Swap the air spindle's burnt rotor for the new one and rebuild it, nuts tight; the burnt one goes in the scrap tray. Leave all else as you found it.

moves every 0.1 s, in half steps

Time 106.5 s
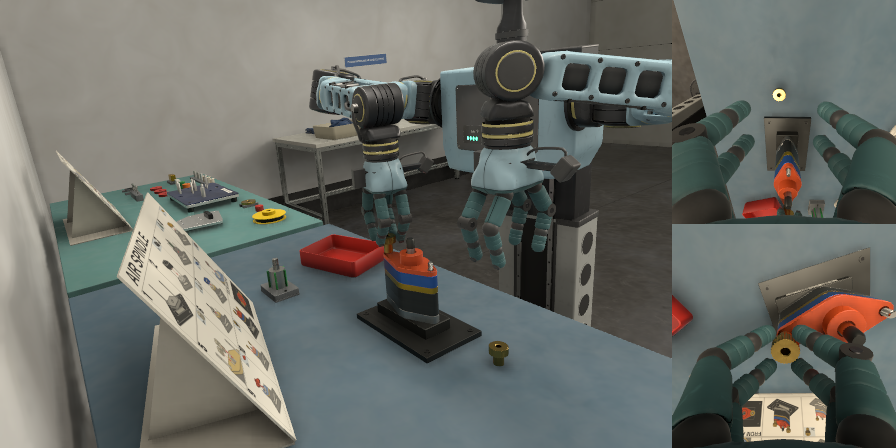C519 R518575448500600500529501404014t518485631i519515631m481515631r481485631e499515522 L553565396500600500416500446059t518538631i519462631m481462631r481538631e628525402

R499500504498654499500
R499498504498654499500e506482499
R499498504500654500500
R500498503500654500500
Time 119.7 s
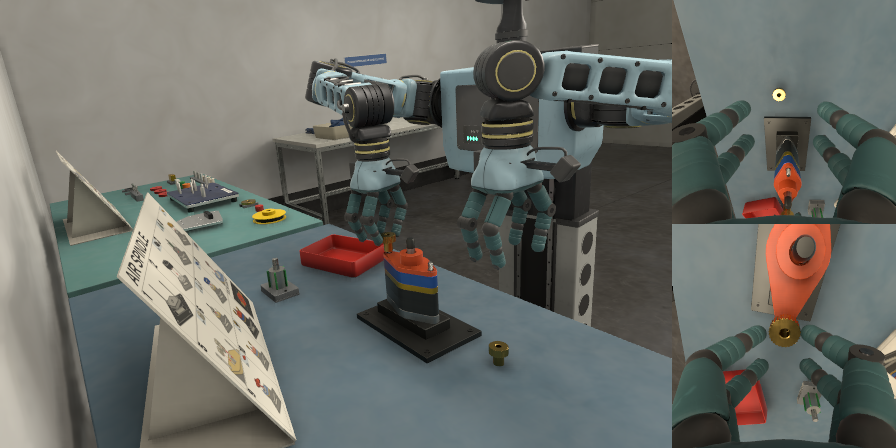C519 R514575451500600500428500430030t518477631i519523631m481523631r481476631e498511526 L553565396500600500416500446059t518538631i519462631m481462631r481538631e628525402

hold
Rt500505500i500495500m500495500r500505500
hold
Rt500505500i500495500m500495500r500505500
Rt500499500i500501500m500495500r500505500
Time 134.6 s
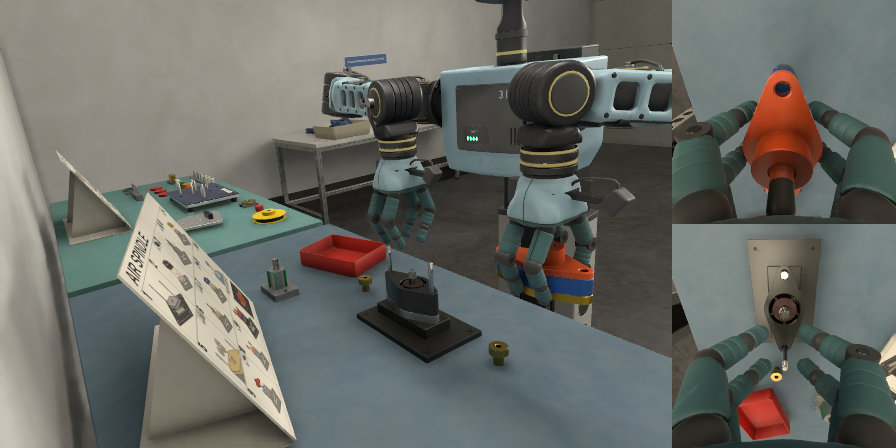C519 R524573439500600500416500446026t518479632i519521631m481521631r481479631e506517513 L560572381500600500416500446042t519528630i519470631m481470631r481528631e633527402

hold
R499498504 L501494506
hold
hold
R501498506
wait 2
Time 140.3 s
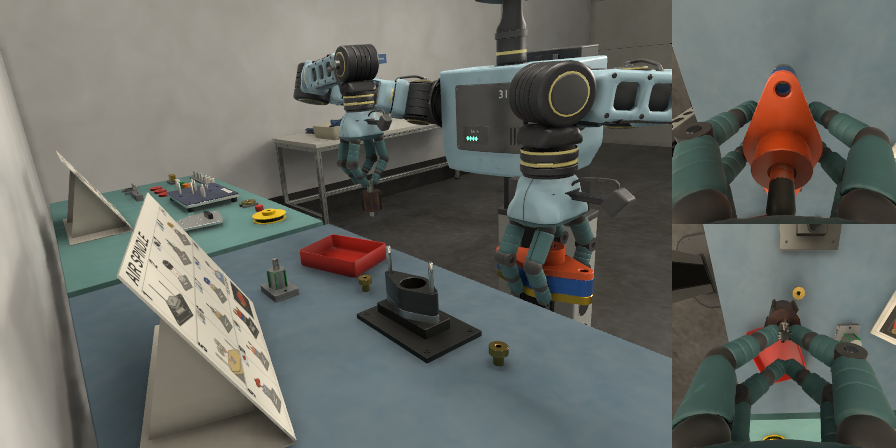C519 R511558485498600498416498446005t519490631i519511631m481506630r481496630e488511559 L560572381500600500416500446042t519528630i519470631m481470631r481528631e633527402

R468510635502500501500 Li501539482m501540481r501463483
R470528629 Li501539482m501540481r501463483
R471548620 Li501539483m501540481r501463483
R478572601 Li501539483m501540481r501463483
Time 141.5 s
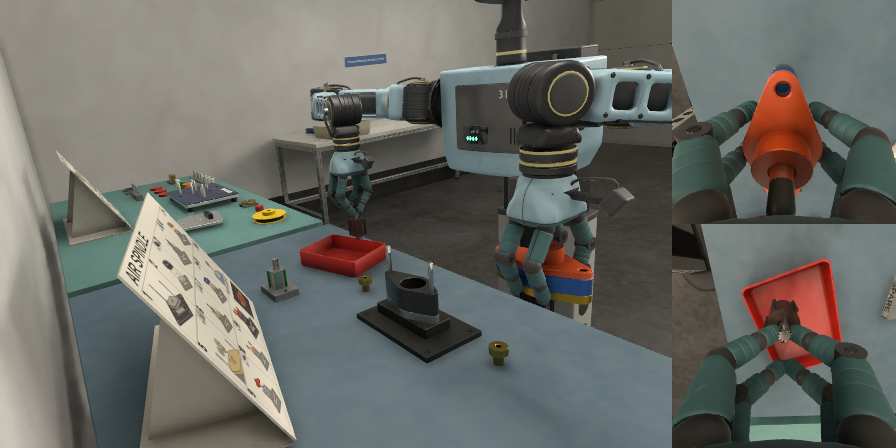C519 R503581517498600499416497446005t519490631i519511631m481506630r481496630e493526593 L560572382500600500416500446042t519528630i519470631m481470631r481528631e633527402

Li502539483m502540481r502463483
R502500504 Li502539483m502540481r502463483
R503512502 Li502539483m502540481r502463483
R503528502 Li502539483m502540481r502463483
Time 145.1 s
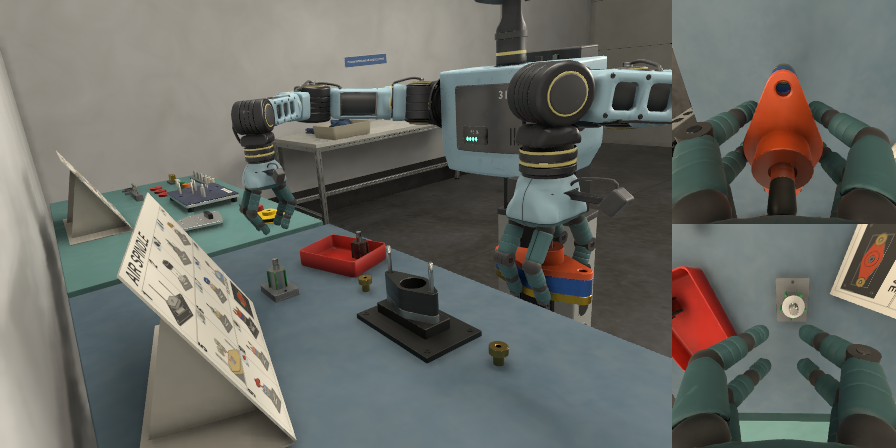C519 R460578487501600501416502446026t519479631i519521631m481521631r481479632e485523560 L559572381500600500416500446042t519528630i519470631m481470631r481529631e633528402

R482532491 Lt499476493i502539483m502539481r502463483
Li503539483m502539481r503462483
Li503539483m502539482r503462483
Li503539482m503539481r503463482
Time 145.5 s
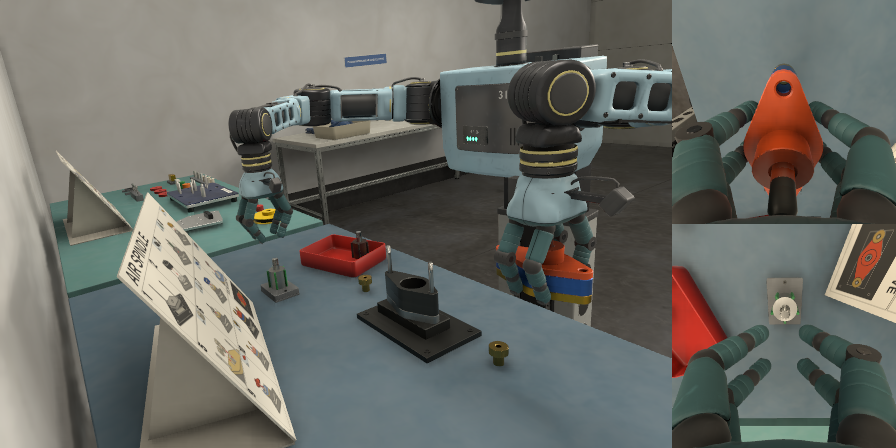C519 R458581486500600500416500446026t519479631i519521631m481521631r481479632e485524558 L560572382500600500416500446042t519528631i519471631m481470631r481529631e633528402

Li503539483m503539481r503463482
Li503539483m503539481r503463482
R500510503t500502500i500496499m500496499r500505499 Lt499476492i503538483m503539481r503462482
R500526503t500507498i500488496m500489496r500512496 Li503538483m503539481r503462483
R502544501t500503499i500494498m500495498r500506498 Li503538483m503539481r503462483
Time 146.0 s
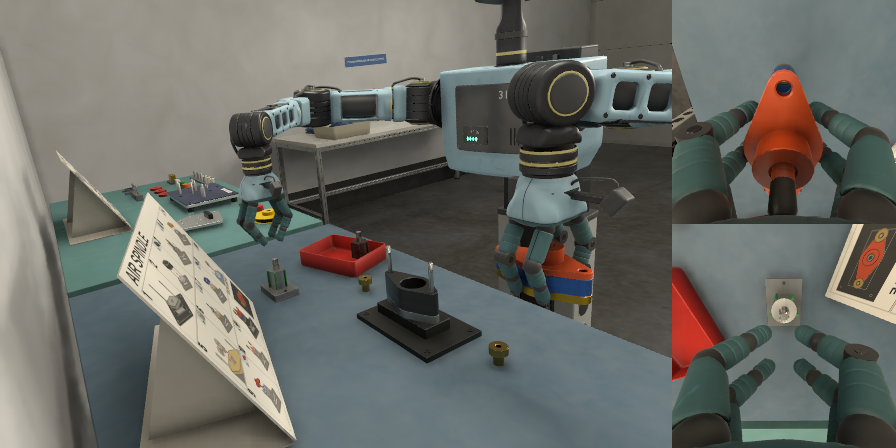C519 R458584486500600500416500446016t519483630i519515629m481515629r481486630e485525558 L560572382500600500416500446042t518529631i519471631m481471631r481529631e633528402

R502554501t500499501i500502501m500502501r500498501e500516493 Li503538483m503539481r503462482
R502554501r500494502e500516493 Li503538483m503539481r503462482
R502548504t500498501e498516489 Li503538483m503539481r503462482
R502536504e500512493 Li503538483m503539481r503462482
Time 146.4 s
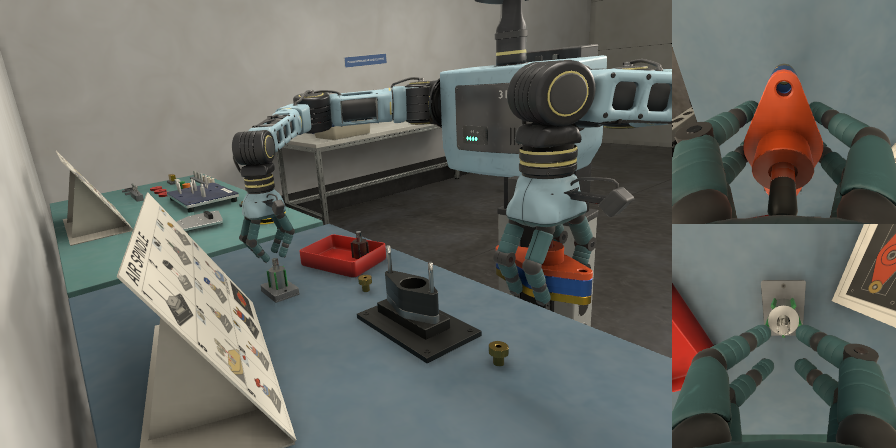C519 R458593486500600500416500446022t519481631i519519631m481519631r481482631e485528557 L560572382500600500416500446042t518529631i519471631m481471631r481529631e633527402

Li503538483m503539481r503462482
R502508504 Li503538483m503539481r503462482
Li503538483m503539481r503462482
Li503538483m503539481r503462482
Li503538483m503539481r503462482
Li503538483m503539481r503462482
R502498501 Li503538483m503539481r503462482
Rt500505500i500495500m500495500r500505500 Li503538483m503539481r503462482
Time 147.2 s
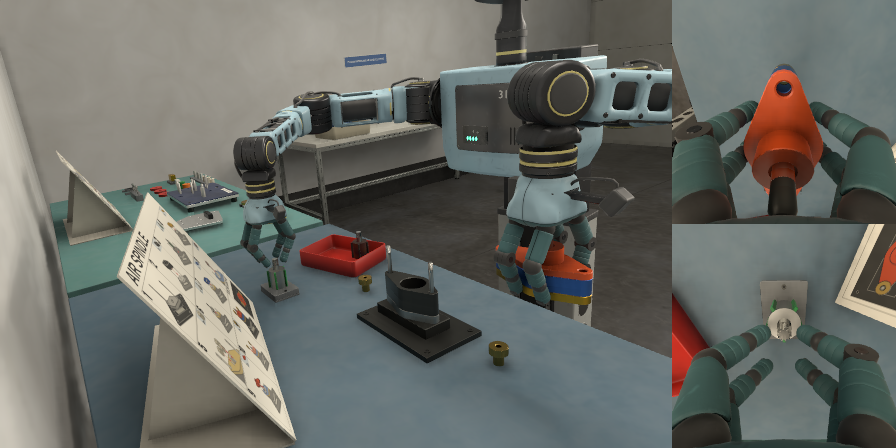C519 R458595486500600500416500446022t519481631i519519631m481519631r481481631e485528557 L560572382500600500416500446042t518529631i519471631m481471631r481529631e633527402

R502500501 Li503538483m503539481r503462482
Rt500505500i500495500r500505500 Li503538483m503539481r503462482
Rt500505500i500495500m500495500r500505500 Li503538483m503539481r503462482
Rt500505500i500495500m500495500r500505500 Li503538483m503539481r503462482
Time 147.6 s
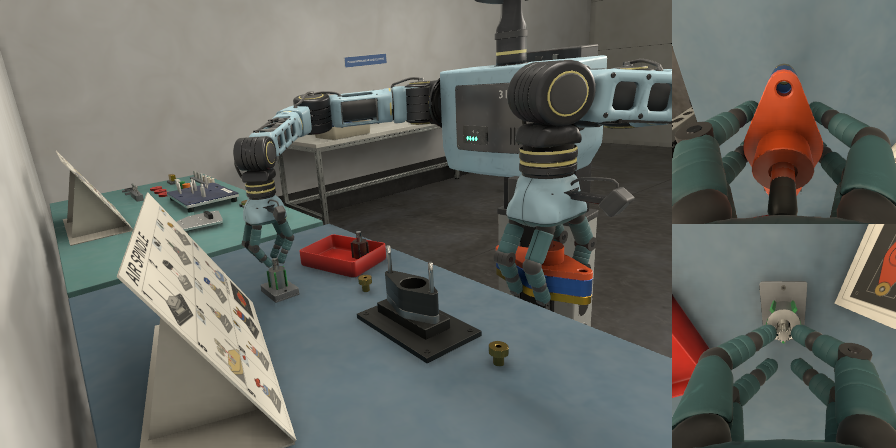C519 R458595486500600500416500446012t519486631i519514631m481514631r481486631e485529557 L560572382500600500416500446042t518529631i519471631m481471631r481529631e633527402

Rt500505500i500495500m500495500r500505500 Li503538483m503539481r503462482
R500498503t500500499i500499500m500495500r500505500 Li503538483m503539481r503462482
Ri500500499m500495500r500505500 Li503538483m503539481r503462482
Rt500500499m500495500r500505500 Li503538483m503539481r503462482
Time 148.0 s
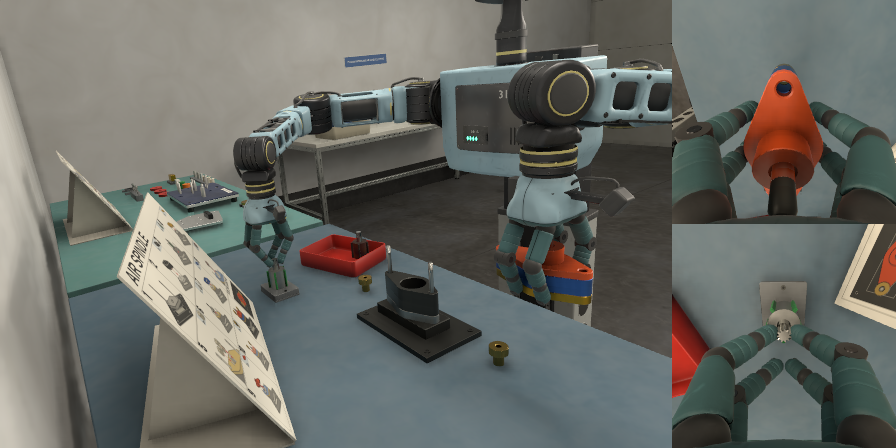C519 R458595486500600500416500446009t519487631i519513632m481508631r481492631e485529557 L560572382500600500416500446042t518529631i519471631m481471631r481529631e633527402

Rt500505499i500493498m500496498r500504498 Li503538483m503539481r503462482
Rt500511496i500483493m500487493r500513493 Li503538483m503539481r503462482
Rt500516492i500475487m500479487r500521486 Li503538483m503539481r503462482
Rt500517491i500474485m500478486r500523485 Li503538483m503539481r503462482
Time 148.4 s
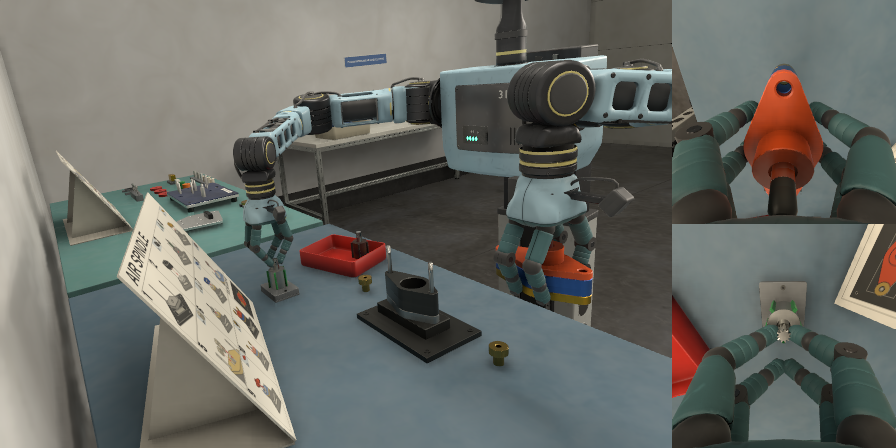C519 R458595485500600500416500446006t519489631i519511631m481506630r481494630e485529557 L560572382500600500416500446042t518529631i519471631m481471631r481529631e633527402

Ri500474486 Li503538483m503539481r503462482
Rt500516493r500522487 Li503538483m503539481r503462482
Li503538483m503539481r503462482
Li503538483m503539481r503462482
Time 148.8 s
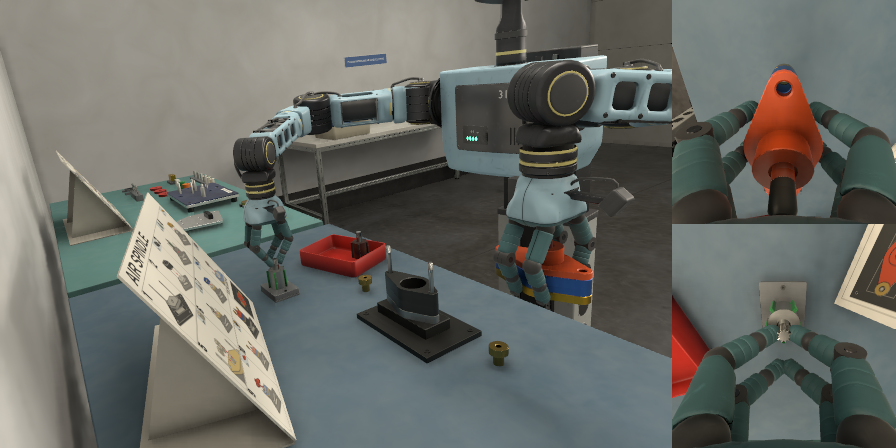C519 R458595485500600500416500446005t519490630i519511631m481505630r481495630e485529557 L560572382500600500416500446042t518529631i519471631m481470631r481529631e633527402

Li503538483m503539481r503462482
Li503538483m503539481r503462482
R502488504 Li503538483m503539481r503462482
R502470504 Li503538483m503539481r503462482
R503438502 Li503538483m503539481r503462482
R503404502 Li503538483m503539481r503462482
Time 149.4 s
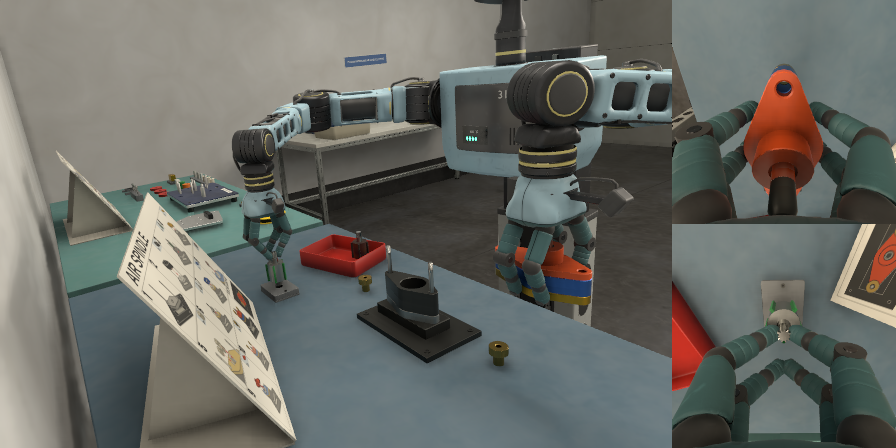C519 R458589485499600500416500446005t519490631i519511631m481505630r481495630e485527558 L559572382500600500416500446042t518529631i519471631m481471631r481529631e633527402

R510378497 Li503538483m503539481r503462482
R520364490 Li503538483m503539481r503462482
R539370477e509446474 Li503538483m503539481r503462482
R561384461 Li503538483m503539481r503462482
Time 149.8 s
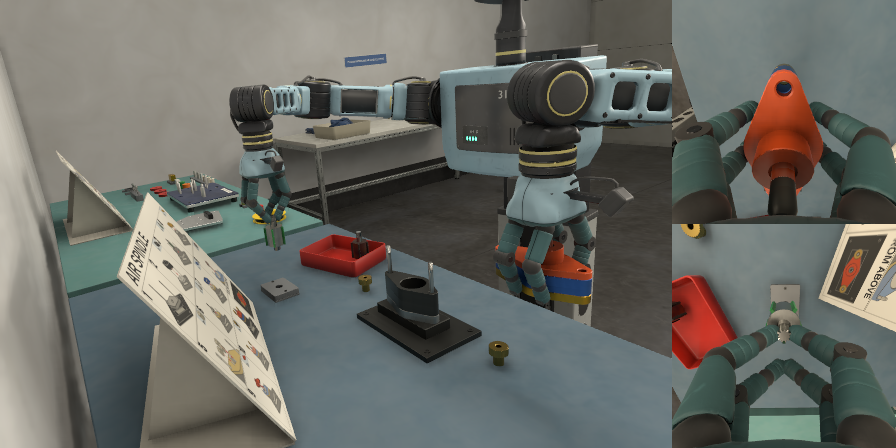C519 R461568483499600500416499446005t519490631i519511631m481505630r481495630e486520557 L559572382500600500416500446042t518529631i519471631m481471631r481529631e633527402

R583408444 Li503538483m503539481r503462482
R601436433500500500500 Li503538483m503539481r503462482
R612462426 Li503538483m503539481r503462482
R616480424 Li503538483m503539481r503462482
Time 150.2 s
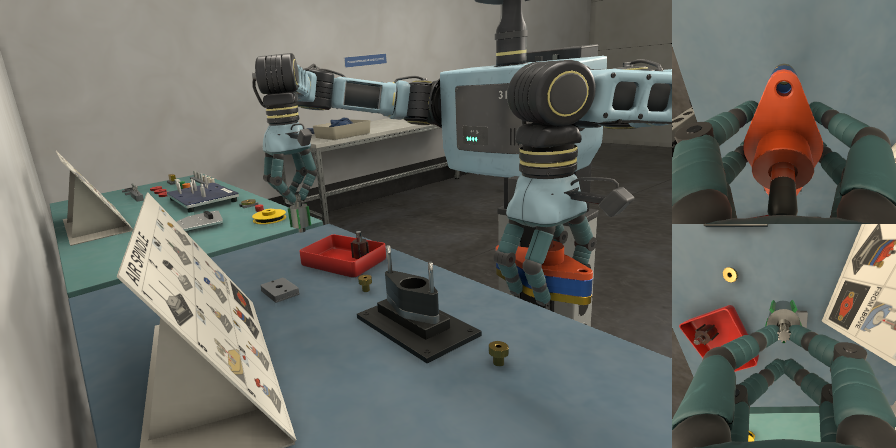C519 R478558471499600500416499446005t519490631i519511631m481505630r481495630e488514548 L560572382500600500416500446042t518529631i519471631m481471631r481529631e633528402

R617490422497500500500e522488427 Li503538483m503539481r503462482
R618496421e528486421 Li503538483m503539481r503462482
R618498421e535484419 Li503538483m503539481r503462482
R620498422497500500500 Li503538483m503539481r503462482
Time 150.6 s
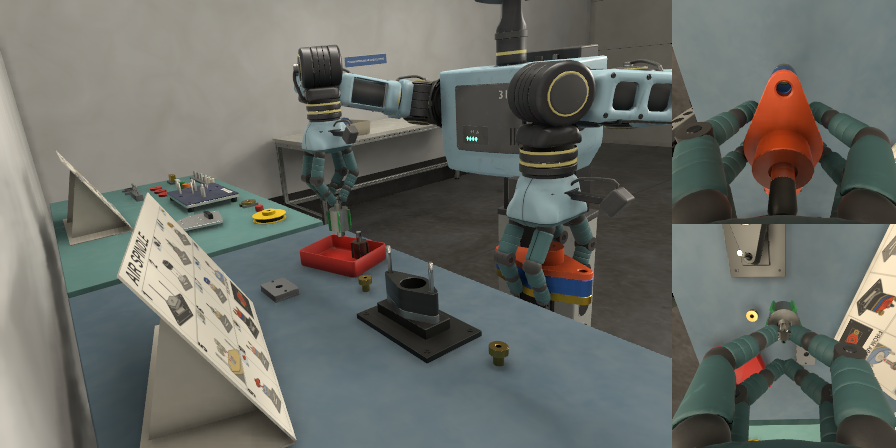C519 R497558457498600500416498446005t519490631i519511631m481505630r481495630e492512536 L560572382500600500416500446042t518529631i519471631m481471631r481529631e633527402

R620498422 Li503538483m503539481r503462482
R617498422497500500500 Li503538483m503539481r503462482
R609508429 Li503538483m503539481r503462482
R594526440497500500500 Li503538483m503539481r503462482
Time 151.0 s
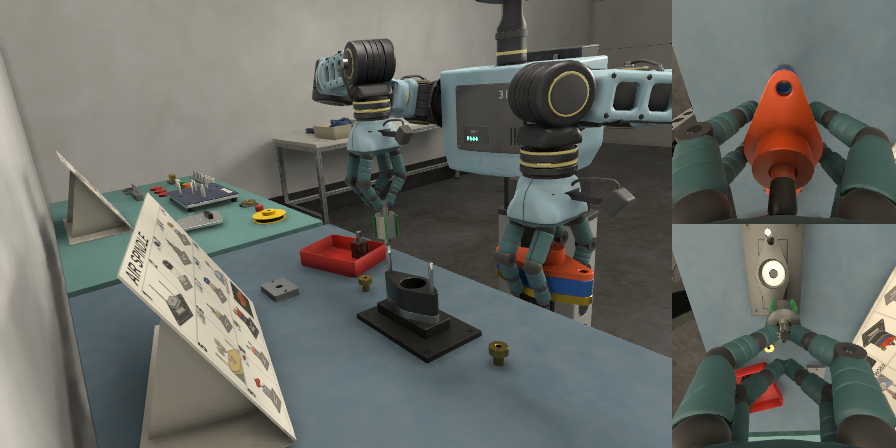C519 R514558445498600500416498446005t519490631i519511631m481505630r481495630e501511521 L560572381500600500416500446042t518529631i519471631m481471631r481529631e633527402

R569546457 Li503538483m503539481r503462482
R542564474e521526468 Li503538483m503539481r503462482
R520570490 Li503538483m503539481r503462482
R506566499 Li503538483m503539481r503462482
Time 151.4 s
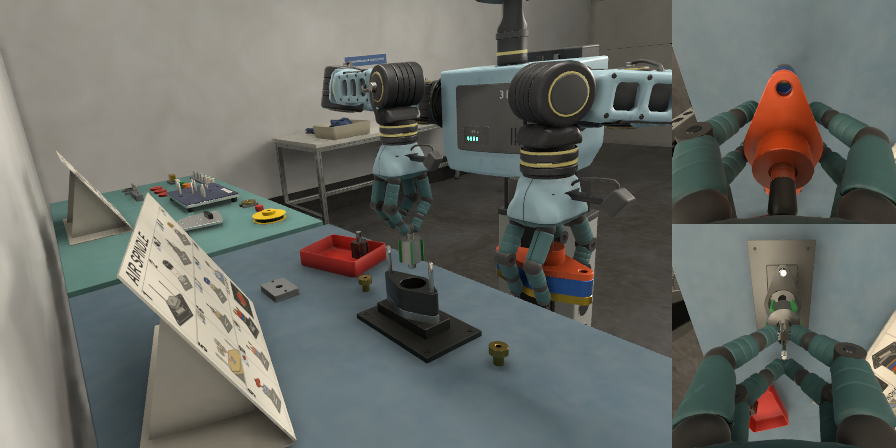C519 R524569439497600499416497446005t519490631i519511631m481505630r481495630e506515514 L560572381500600500416500446042t518529631i519471631m481471631r481529631e633527402

R502550504 Li503538483m503539481r503462482
R502528504 Li503538483m503539481r503462482
R502510504 Li503538483m503539481r503462482
Li503538483m503539481r503462482
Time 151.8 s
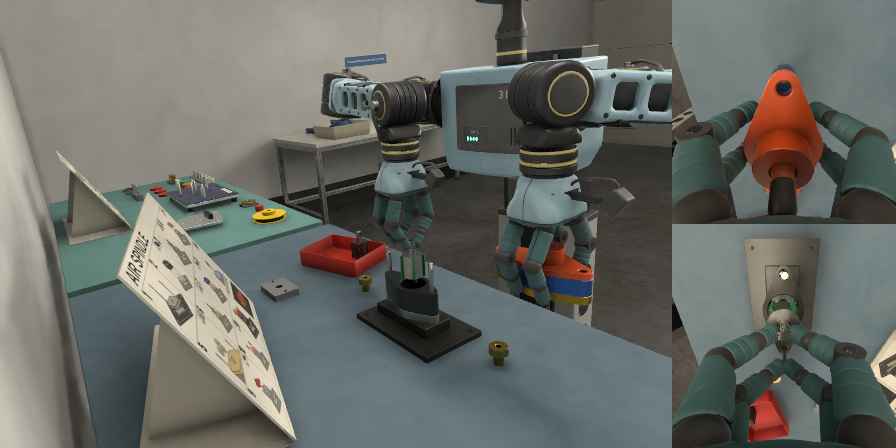C519 R524575439498600499416497446005t519490631i519511631m481505630r481495630e505518514 L560572381500600500416500446042t518529631i519471631m481471631r481529631e633527402

Li503538483m503539481r503462482
Li503538483m503539481r503462482
Li503538483m503539481r503462482
Li503538483m503539481r503462482
R501498506 Li503538483m503539481r503462482
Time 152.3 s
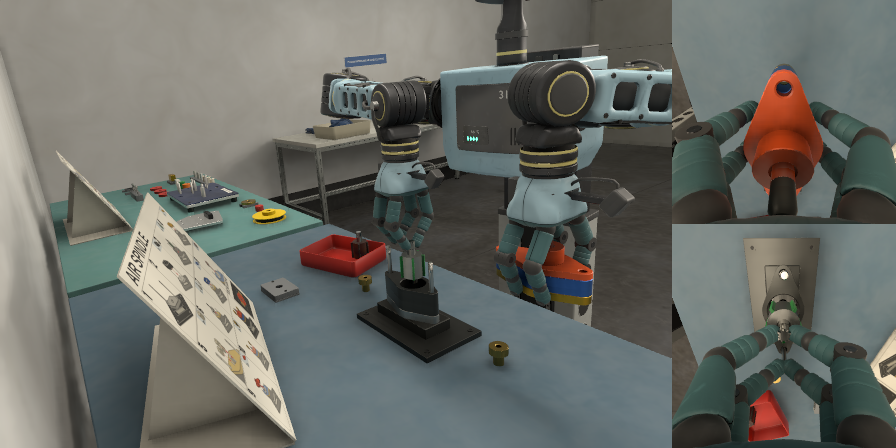C519 R524575439498600499416497446005t519490631i519511631m481505630r481495630e505518514 L560572381500600500416500446042t518529631i519471631m481471631r481529631e633527402

R501504506 Li503538483m503539481r503462482
R502508504 Li503538483m503539481r503462482
R500510503 Li503538483m503539481r503462482
R500510503 Li503538483m503539481r503462482
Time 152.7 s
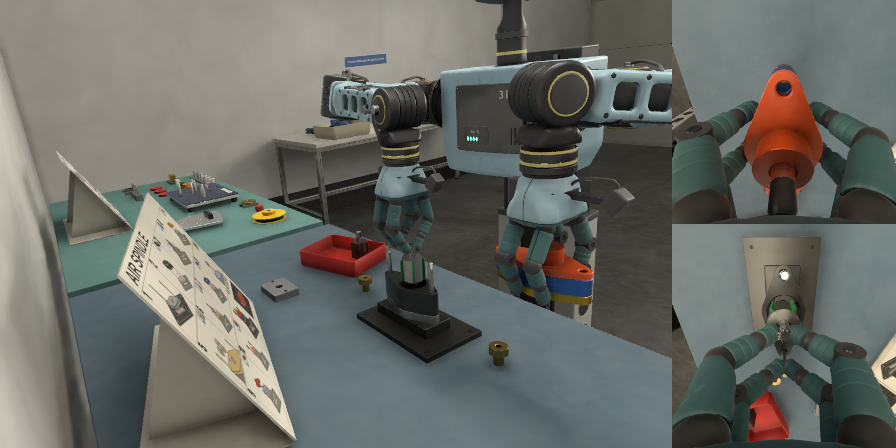C519 R524576439498600499416497446005t519490631i519511631m481505630r481495630e505518514 L560572381500600500416500446042t518529631i519471631m481471631r481529631e633527402

R502512504 Li503538483m503539481r503462482
R502512504 Li503538483m503539481r503462482
R502512504 Li503538483m503539481r503462482
R501510506 Li503538483m503539481r503462482
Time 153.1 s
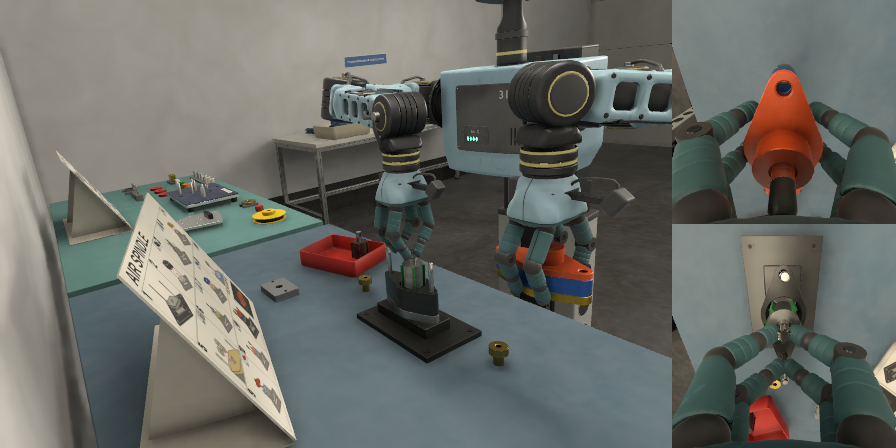C519 R524579439498600499416497446005t519490631i519511631m481505630r481495630e505520514 L560572381500600500416500446042t518529631i519471631m481471631r481529631e633527402

R501510506 Li503538483m503539481r503462482
R501510506 Li503538483m503539481r503462482
R502512504 Li503538483m503539481r503462482
R500512503 Li503538483m503539481r503462482
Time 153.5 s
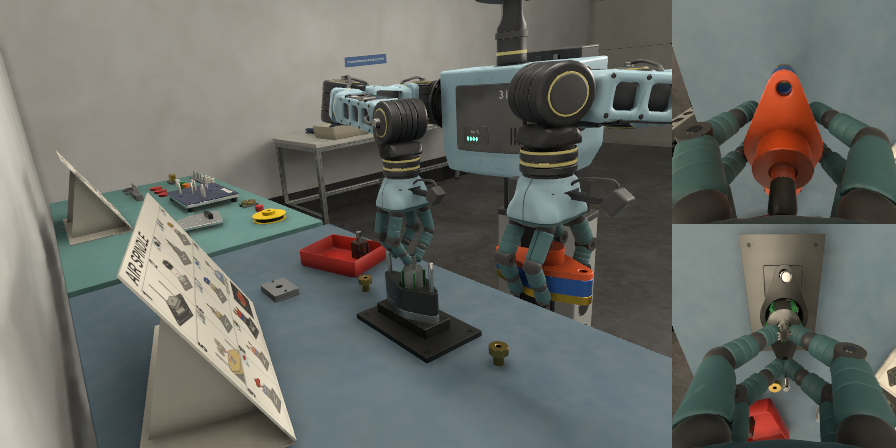C519 R524581439498600499416497446005t519490631i519511631m481505630r481495630e505521514 L560572381500600500416500446042t518529631i519471631m481471631r481529631e633527402

R500512503 Li503538483m503539481r503462482
R501510506 Li503538483m503539481r503462482
R501510506 Li503538483m503539481r503462482
R501512506 Li503538483m503539481r503462482
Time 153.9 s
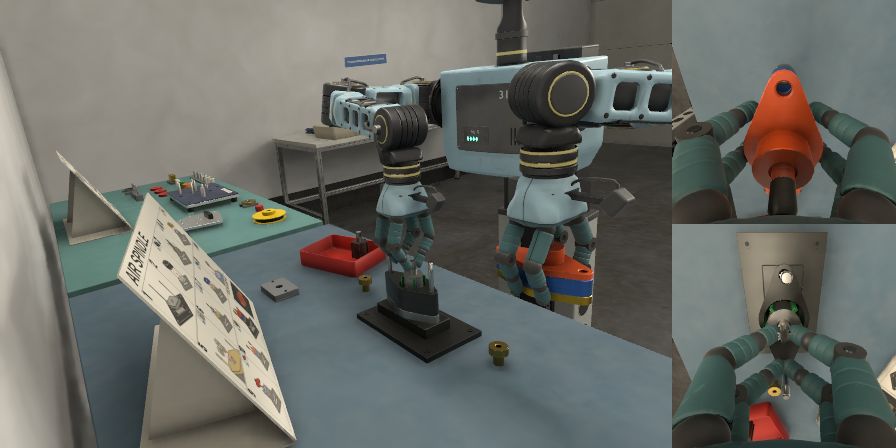C519 R524584439498600499416497446005t519490631i519511631m481505630r481495630e504522513 L560572381500600500416500446042t518529631i519471631m481471631r481529631e633527402

R501512506 Li503538483m503539481r503462482
R502512504 Li503538483m503539481r503462482
R502510504 Li503538483m503539481r503462482
R502510504 Li503538483m503539481r503462482
